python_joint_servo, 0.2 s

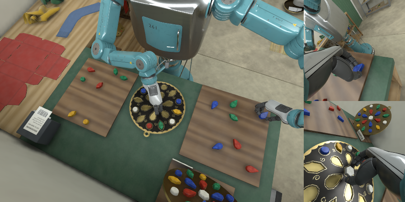R joints 65 2 -67 101 28 -88 45, 469 101 31, 0 0 -100, 83 56 0, 49, tips 15 14 124, 21 77 125, 4 79 125. L joints 73 81 -71 67 114 -109 -137, 344 554 27, 0 0 -100, 57 82 0, 20, tips 15 -28 124, 21 -63 125, 4 -63 125. Torso joints 238. Base. Camera 720 236 732, -34 -22 -92, -39 92 -7
right.servo_j([1.137, 0.042, -1.169, 1.767, 0.494, -1.542, 0.779])
right.gripper.move(0.049)
right.move_thumb(0.015, 0.014, 0.124)
right.move_index(0.021, 0.077, 0.125)
right.move_middle(0.004, 0.079, 0.125)
left.servo_j([1.269, 1.411, -1.235, 1.167, 1.985, -1.895, -2.397])
left.gripper.move(0.020)
left.move_thumb(0.015, -0.028, 0.124)
left.move_index(0.021, -0.063, 0.125)
left.move_middle(0.004, -0.063, 0.125)
torso.move(0.238)
base.move(0.000, 0.000, 0.000)

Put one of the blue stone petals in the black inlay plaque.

right.servo_j([1.170, 0.058, -1.126, 1.784, 0.539, -1.573, 0.755])
right.gripper.move(0.043)
right.move_thumb(0.015, 0.017, 0.124)
right.move_index(0.021, 0.076, 0.125)
right.move_middle(0.004, 0.076, 0.125)
left.servo_j([1.285, 1.419, -1.220, 1.188, 1.989, -1.915, -2.366])
left.gripper.move(0.005)
left.move_thumb(0.015, -0.034, 0.123)
left.move_index(0.021, -0.060, 0.124)
left.move_middle(0.004, -0.060, 0.124)
